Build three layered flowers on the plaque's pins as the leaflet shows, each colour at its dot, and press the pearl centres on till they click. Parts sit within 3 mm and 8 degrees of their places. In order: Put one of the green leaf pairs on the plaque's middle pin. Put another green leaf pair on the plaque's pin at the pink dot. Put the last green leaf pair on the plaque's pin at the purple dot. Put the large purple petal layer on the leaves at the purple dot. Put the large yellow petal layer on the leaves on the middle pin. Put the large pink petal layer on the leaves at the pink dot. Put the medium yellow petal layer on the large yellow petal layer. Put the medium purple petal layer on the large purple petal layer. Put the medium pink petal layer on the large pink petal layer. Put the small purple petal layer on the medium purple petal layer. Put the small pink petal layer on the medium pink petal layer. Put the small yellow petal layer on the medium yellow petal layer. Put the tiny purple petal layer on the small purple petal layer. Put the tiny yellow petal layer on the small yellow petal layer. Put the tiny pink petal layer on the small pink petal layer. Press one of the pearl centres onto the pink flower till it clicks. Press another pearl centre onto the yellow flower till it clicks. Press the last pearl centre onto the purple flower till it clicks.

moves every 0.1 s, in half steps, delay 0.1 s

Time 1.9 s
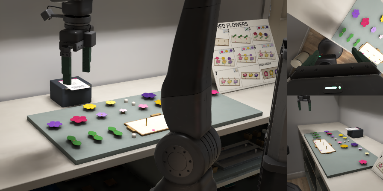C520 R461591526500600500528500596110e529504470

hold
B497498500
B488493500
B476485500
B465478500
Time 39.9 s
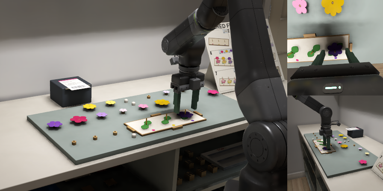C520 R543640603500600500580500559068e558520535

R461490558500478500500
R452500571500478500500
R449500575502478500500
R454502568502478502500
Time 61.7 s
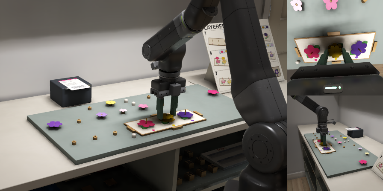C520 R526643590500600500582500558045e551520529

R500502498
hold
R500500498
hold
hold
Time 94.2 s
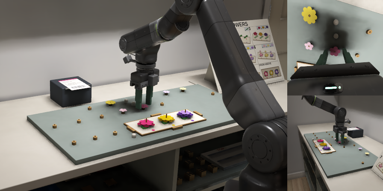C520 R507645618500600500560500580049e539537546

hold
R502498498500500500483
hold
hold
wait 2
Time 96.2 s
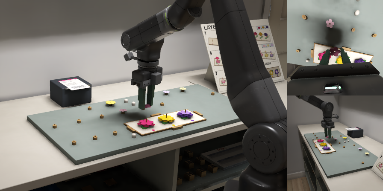C520 R509636592500600500560500580035e544522529

R504502433
R504502451
R503504468
R503504484
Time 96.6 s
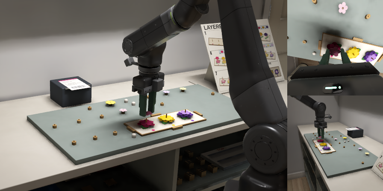C520 R510637580500600500560500580035e546518521

R501502494
R500500498
hold
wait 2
R502502500
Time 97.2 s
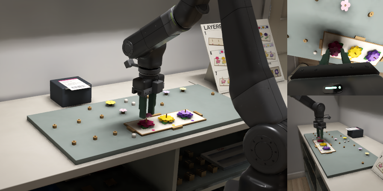C520 R509638578500600499560500580035e546518520

R502506500
R502510498
R500512498
R500516498
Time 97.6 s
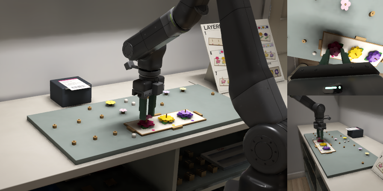C520 R510640579500600499560500580035e546518521

R502516498
R502512498
R502506498
hold
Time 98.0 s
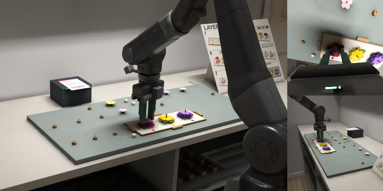C520 R510643579500600499560500580035e544519522

hold
R500498498502498500509
hold
hold
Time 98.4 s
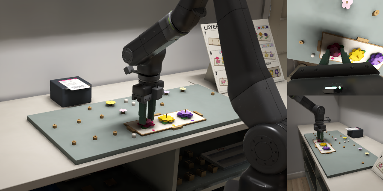C520 R509643579500600500559500581035e544519522

hold
hold
hold
R502498498500500500505
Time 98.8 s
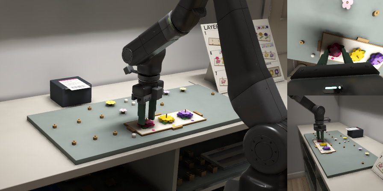C520 R509643579500600500559500581044e544519522

R502486498
R500474500
R495468509
R486470519
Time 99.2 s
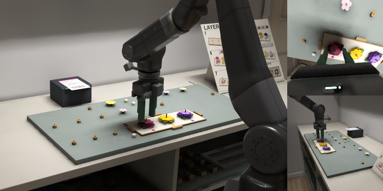C520 R509639579501600500559500581049e545518521

R471480539500498502500
R461492556
R452500571500496500500
R447500575
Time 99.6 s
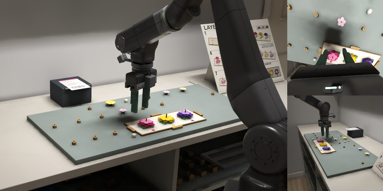C520 R502636589500600500558500581049e543521525

R445500577500498500500
R445498577500498500500
R445498577
R447498575502496502500
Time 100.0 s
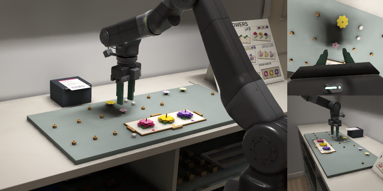C520 R490636606501600499557500582049e534532536

R452502569
R459504558502498500500
R470508541500498500500
R482510524
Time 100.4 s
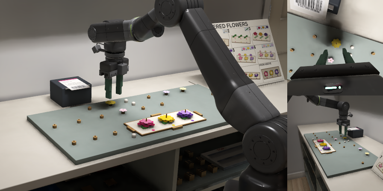C520 R479637621501600500555500584049e526545546

R493508511502498502500
R498506502
hold
R500500498500500500500
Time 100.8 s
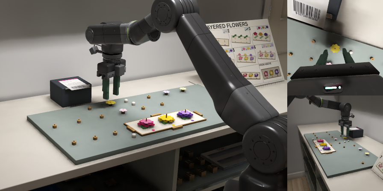C520 R478639623500600500554500584049e524550549

hold
hold
R502510498
R502522498
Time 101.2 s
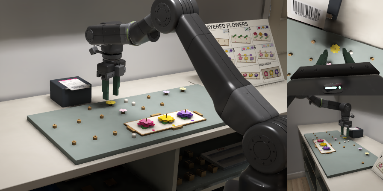C520 R478640623500600500554500584049e524550549

R500524498
R500518496
R502512496
R502506498
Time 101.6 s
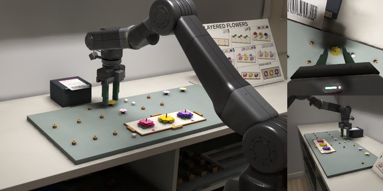C520 R477645623500600500554500584049e523552550

hold
hold
R502496498500500500484
hold
hold
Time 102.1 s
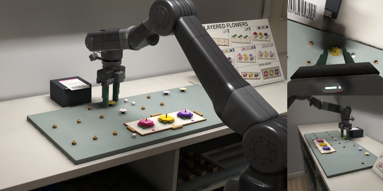C520 R478645623500600500554500584049e523552550

hold
hold
hold
R502490498
R502480496
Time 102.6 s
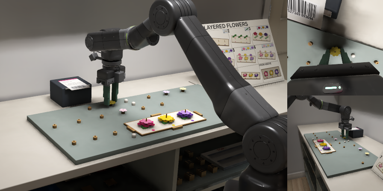C520 R478645623500600500554500584035e523552550

R511468491
R524464482
R545466468
R564472454
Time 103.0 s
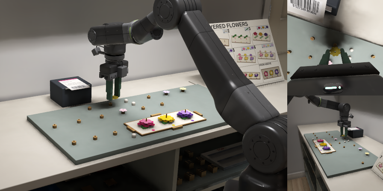C520 R481639621500600500554500584035e525547548

R577482445
R585492440
R587498440
R587498440
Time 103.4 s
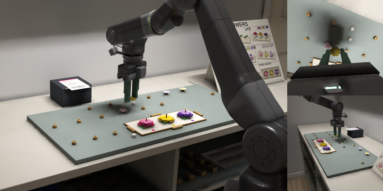C520 R498636609500600500554500584035e536533539

R587498438
R587498438
R577500445
R566502454
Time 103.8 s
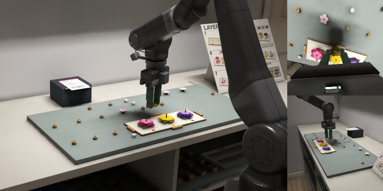C520 R517636596500600500554500584035e547522530

R547502466
R530502477
R515504489
hold
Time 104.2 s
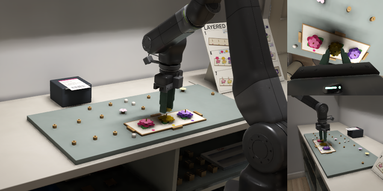C520 R526637590500600500554500584035e553518526

hold
hold
hold
R500504498
R502508498
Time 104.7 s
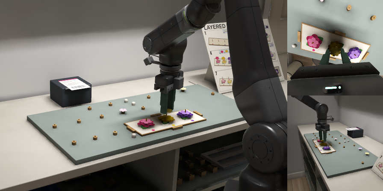C520 R526637590500600500554500584035e553518526

R502510498
R500510498
R500514498
R500516498
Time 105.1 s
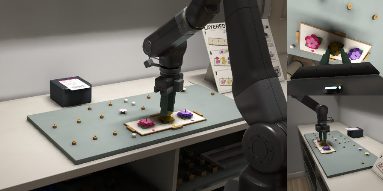C520 R526640590500600500554500584035e552518527

R502512498
R502506498
hold
R500500498
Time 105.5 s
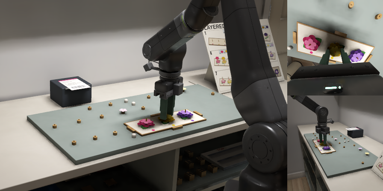C520 R526643590500600500554500584035e551519528

hold
hold
R502498498500500500509
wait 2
R500498498
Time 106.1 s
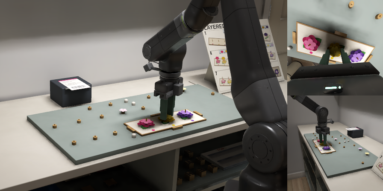C520 R526643590500600500554500584036e551520529

hold
hold
R500496498
R502486498
R502474500
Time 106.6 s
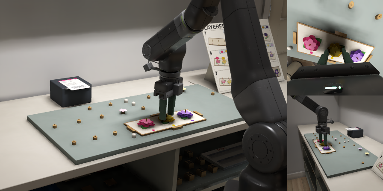C520 R526642590500600500554500584044e551519528

R501468510500504500500
R502470526500508500494
R505482550500512500500
R505494574500514500500
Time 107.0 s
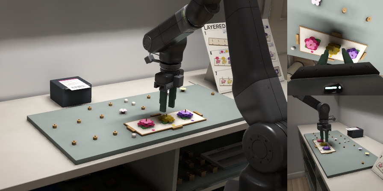C520 R527636594500600500557500582044e553518527

R506500590500514500500
R507498598502514500500
R507498602502514500500
R507498602502514500500
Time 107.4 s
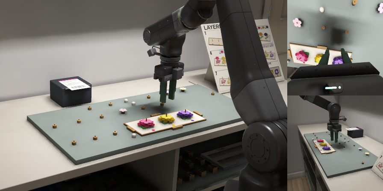C520 R528636615500600499566500575038e551525539

R507500600502512500500
R505498600502512500500
R507498602500514500500
R507500600500514502500
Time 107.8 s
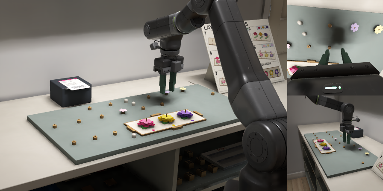C520 R529636638501600499573500568038e549537554

R506502590502514502500
R505504574502514500500
R505508552502512500500
R503510532502510500500
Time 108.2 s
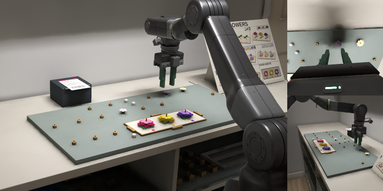C520 R530637656500600499580500560038e548553567

R501506516
R500506504
R502502500
hold
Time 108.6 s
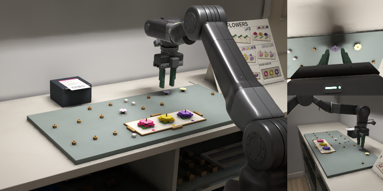C520 R530639660500600500582500558038e548559571

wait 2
R500510496
R502522496
R502526498
R502520500
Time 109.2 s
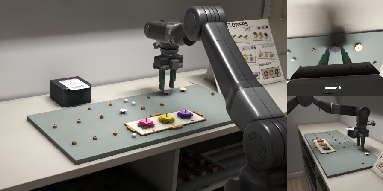C520 R530642659500600500582500558038e548560571

R502510498
R502504498
hold
R500498498
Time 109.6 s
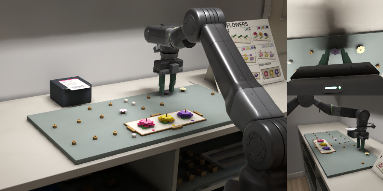C520 R530645660500600500582500558038e548561572

R500496498500502500484
hold
hold
hold
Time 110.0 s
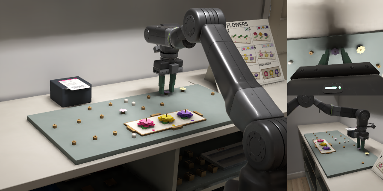C520 R530645660500600500582500557037e548561572

hold
hold
R502490498
R502480496500498500500
R505468484500492500500
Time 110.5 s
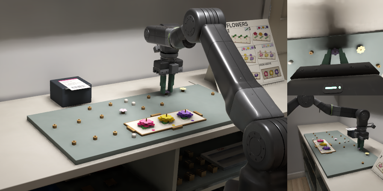C520 R530645660500600500582500557025e548561572

R507462469500486500500
R511464445500482502500
R517474422500480500500
R521484406500480500500
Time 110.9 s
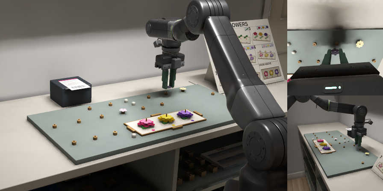C520 R531638653500600500576500564025e549551566

R523494399500480500500
R523496395500478500500
R523498395500478500500
R525498395498480500500
